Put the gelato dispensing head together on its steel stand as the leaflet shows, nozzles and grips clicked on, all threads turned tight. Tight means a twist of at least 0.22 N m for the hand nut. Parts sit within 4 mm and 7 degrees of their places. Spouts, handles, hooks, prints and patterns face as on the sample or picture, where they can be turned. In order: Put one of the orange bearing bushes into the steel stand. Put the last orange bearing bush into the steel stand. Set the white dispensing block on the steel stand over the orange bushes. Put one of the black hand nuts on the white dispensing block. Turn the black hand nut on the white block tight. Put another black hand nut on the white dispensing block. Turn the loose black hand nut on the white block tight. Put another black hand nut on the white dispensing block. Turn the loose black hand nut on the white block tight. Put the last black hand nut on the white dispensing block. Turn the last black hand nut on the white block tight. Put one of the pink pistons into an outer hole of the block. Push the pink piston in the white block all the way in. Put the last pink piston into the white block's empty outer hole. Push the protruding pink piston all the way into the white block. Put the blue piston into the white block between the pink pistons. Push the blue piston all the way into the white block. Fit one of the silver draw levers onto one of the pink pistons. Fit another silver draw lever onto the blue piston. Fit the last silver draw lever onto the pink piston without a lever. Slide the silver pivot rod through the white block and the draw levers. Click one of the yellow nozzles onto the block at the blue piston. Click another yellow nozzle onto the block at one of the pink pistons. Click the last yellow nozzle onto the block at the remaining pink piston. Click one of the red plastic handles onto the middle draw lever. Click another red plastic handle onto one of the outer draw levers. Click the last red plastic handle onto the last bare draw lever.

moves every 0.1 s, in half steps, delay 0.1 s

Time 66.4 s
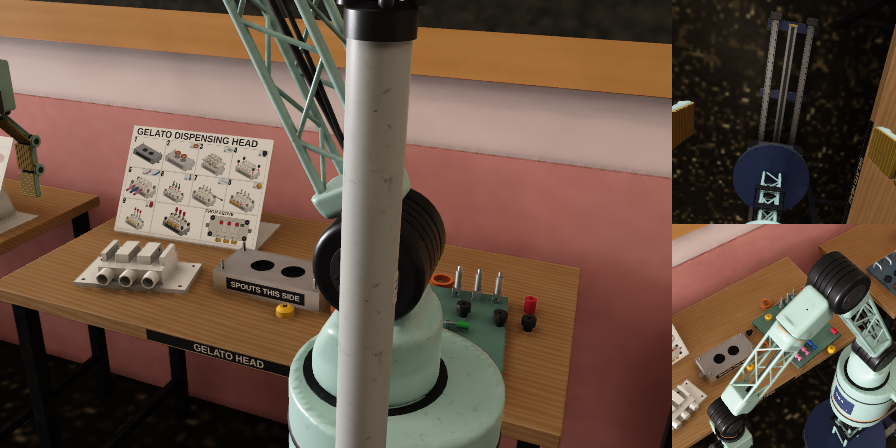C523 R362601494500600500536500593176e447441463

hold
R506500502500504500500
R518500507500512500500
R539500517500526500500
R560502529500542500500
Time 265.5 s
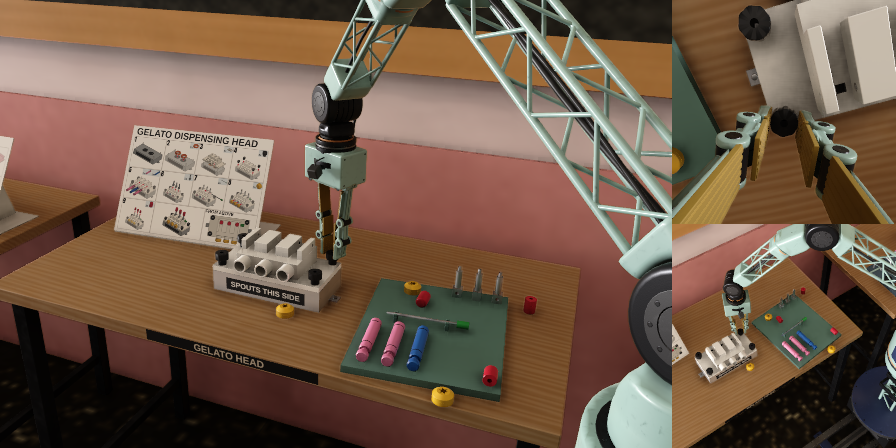C523 R501660598500600500438500579029e542495521

R500498500500580500492
R500498500500582500500
R500498500500582500500
R500498502500582500500
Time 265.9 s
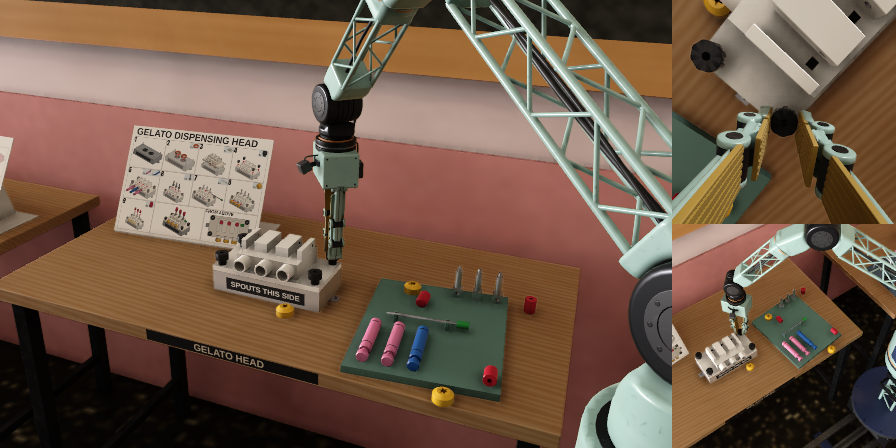C523 R501660597500600500495500600028e542495521

R500498502500582500500
R500498502498582500500
R500498502498580500500
R500498502500576500500
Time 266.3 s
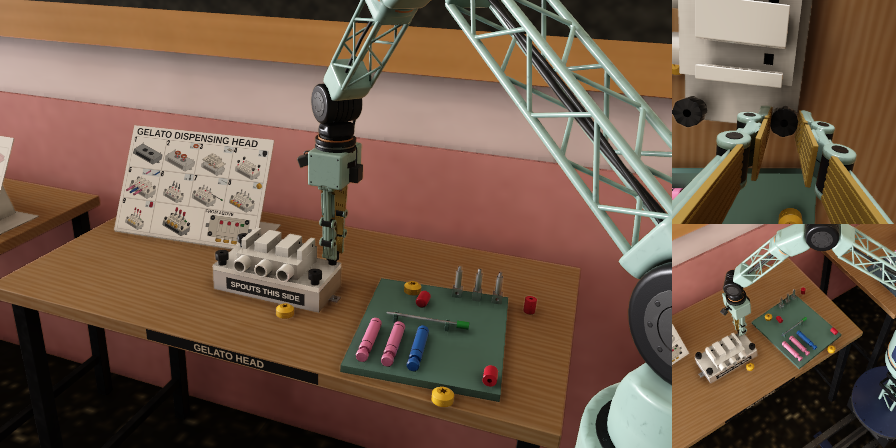C523 R501660597500600500553500585028e541495521

R500498502500560502500
R500498502500530502500
R500498502500508502500
hold
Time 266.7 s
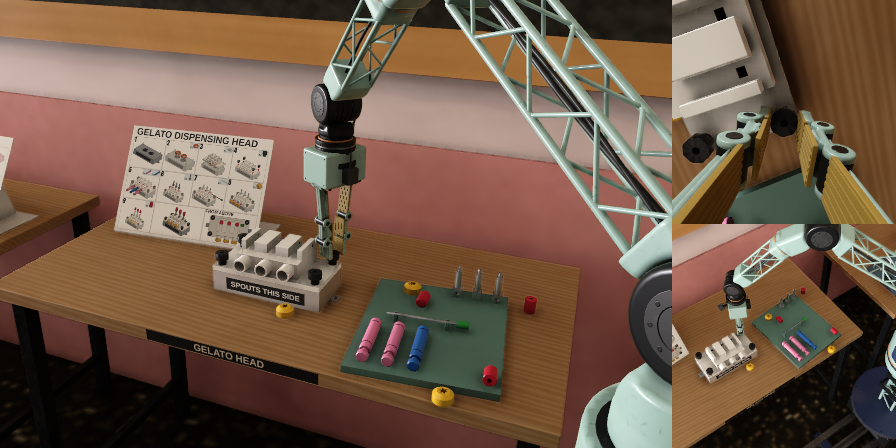C523 R501660597500600500575500566028e541495521

hold
R500500500500500500500
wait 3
R500500502500496500510
R500498502500490502508
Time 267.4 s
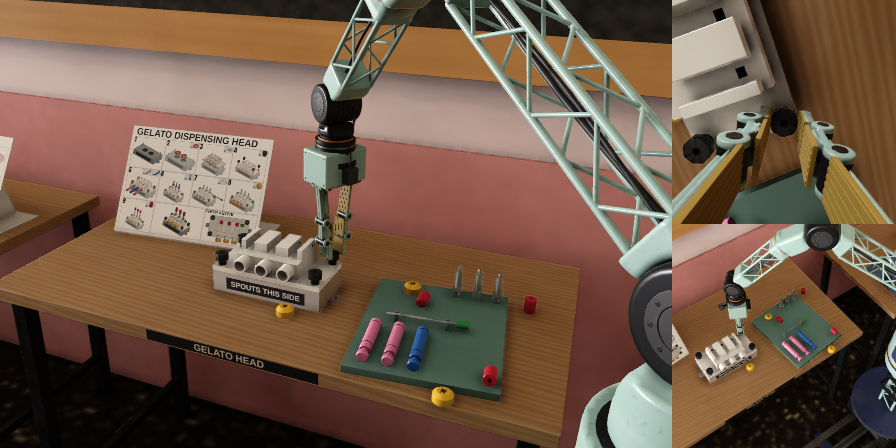C523 R501660597500600500574500567031e541495521

R500498502500468502500
R502500502500442500500
R500502500500426500500
R500502500500422500500
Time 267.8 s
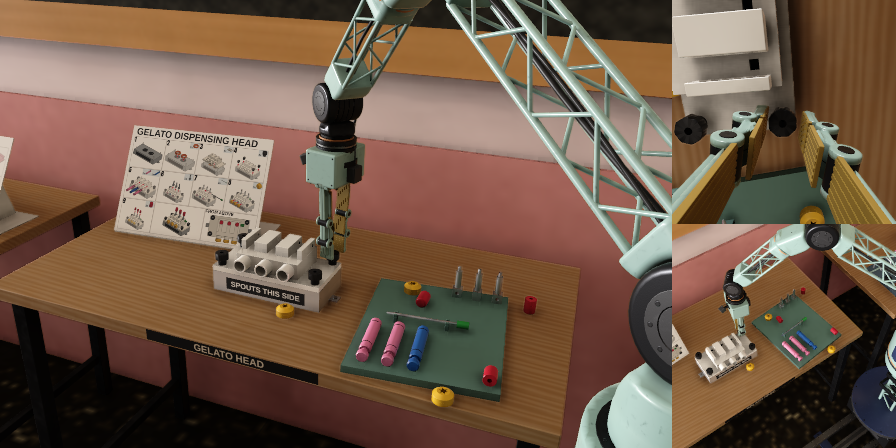C523 R501660598499600500544500590037e542495522

R500498500500422500500
R500500500500420500500
R500500500500420500500
R500500500502422500500
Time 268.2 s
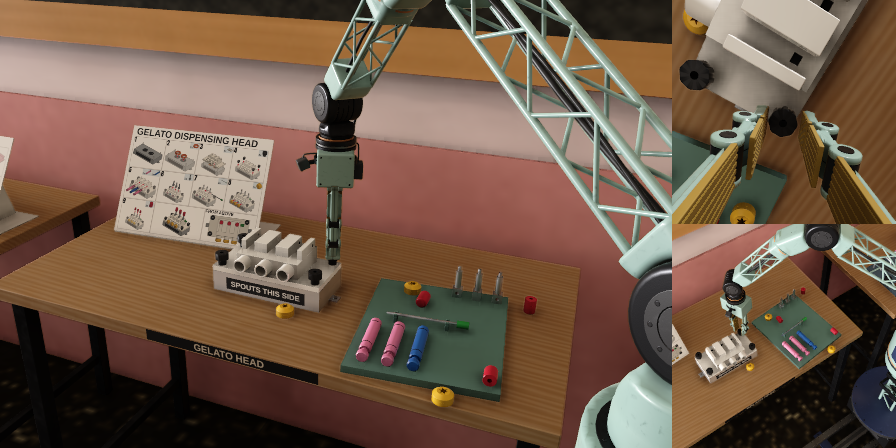C523 R501660598500600499486500599036e542495522

R500500500502422500500
R500500500500424500500
R500500500500426500500
R500500500500446500486
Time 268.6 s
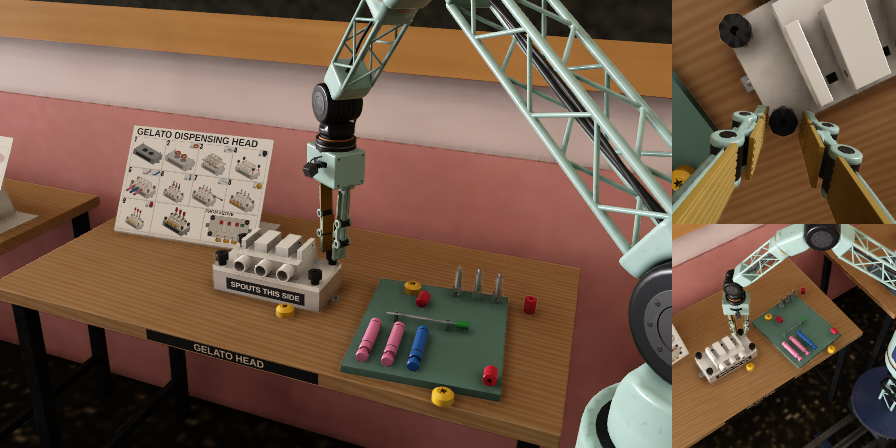C523 R501660598500600500434500575037e542495522

R500500500500480500500
R500500500500516500500
R500500500500548500500
R500500500500568500500
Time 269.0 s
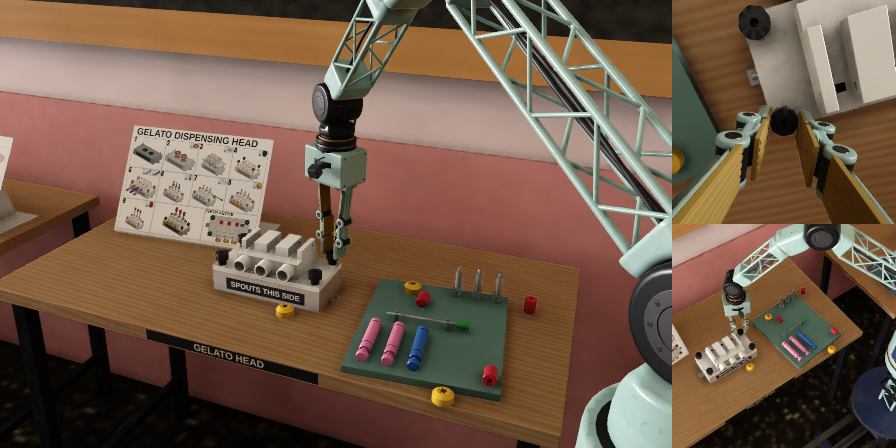C523 R502660598500600500439500579029e542495522

R500500500500578500500
R498500500500582500492
R498500502500582500500
R498500502500582500500
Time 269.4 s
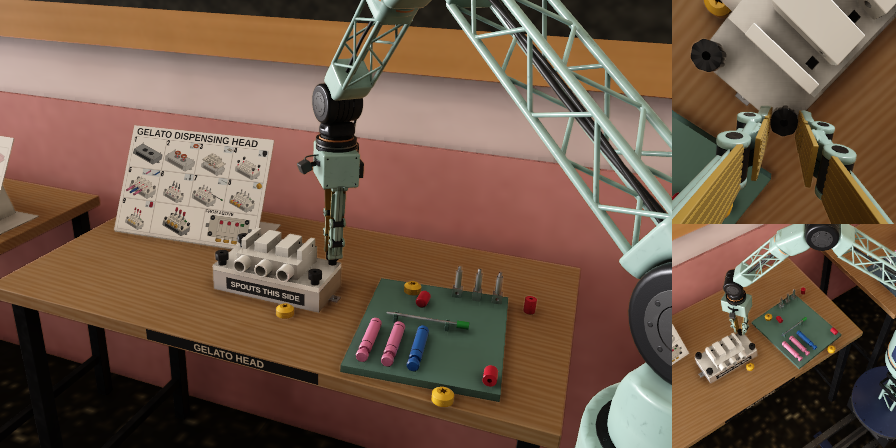C523 R502660598500600500494500600028e542495521

R498500502500584500500
R498500502500584500500
R498500504500580500500
R498500504498574500500
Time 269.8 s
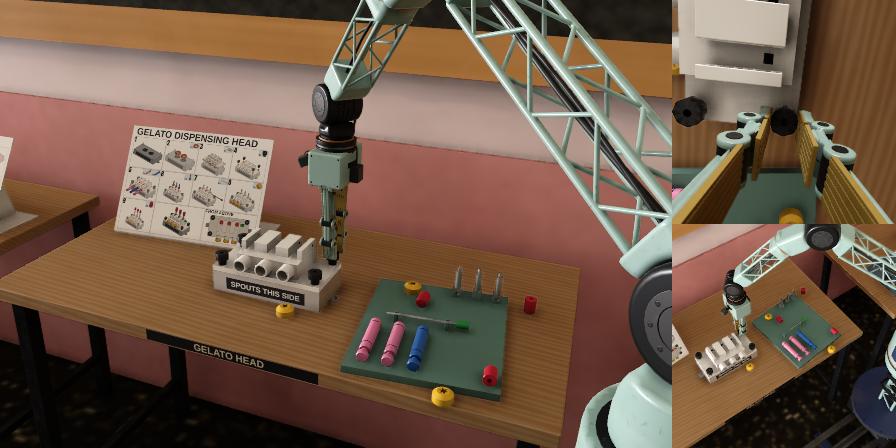C523 R502660597500600500554500584028e542495521

R498500504500560500500
R500500504500532502500
hold
hold
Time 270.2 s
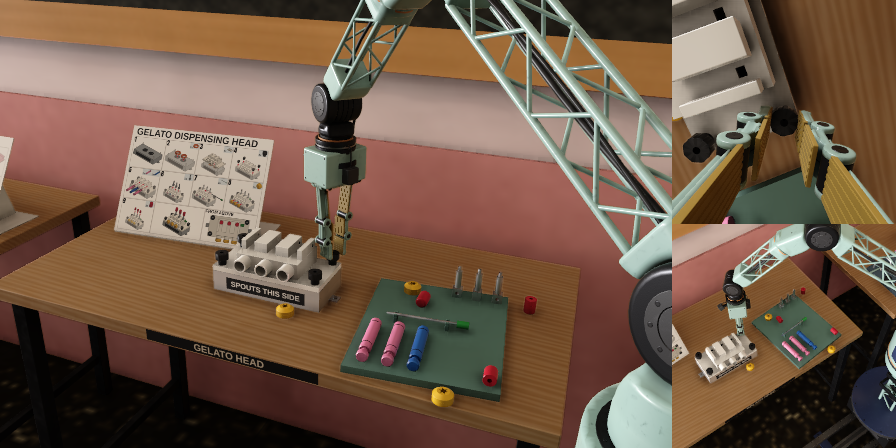C523 R501660597500600499575500566028e541495522

R500500500500500500500
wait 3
R500500500500498500510
R500500502502496500508
R500500504502490502500
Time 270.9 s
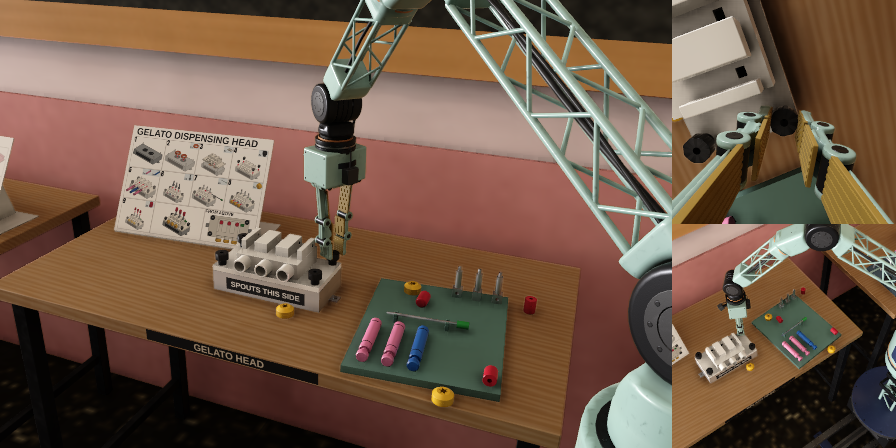C523 R501660597500600499575500566030e541495521

R500500502502468502500
R500500500500444500500
R500500500500428498500
R500500500502422500500
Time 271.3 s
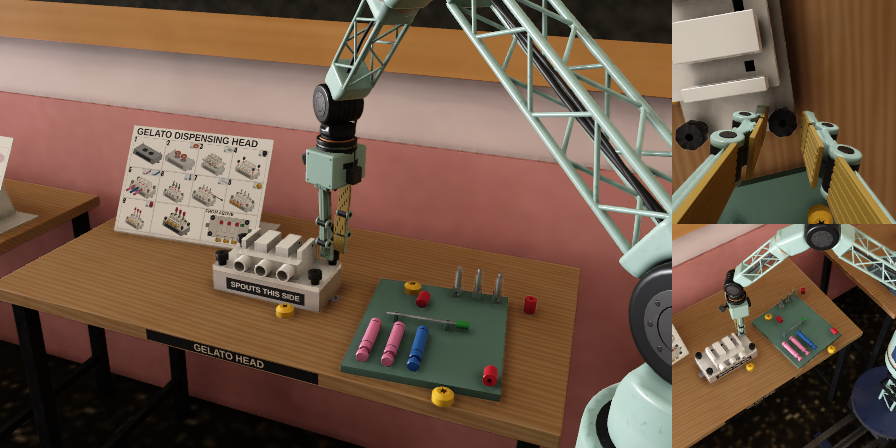C523 R501660598499600500552500586036e542495521

R500500500500420500500
R500498500500420500500
R500502502500422500500
R500502498502422500500
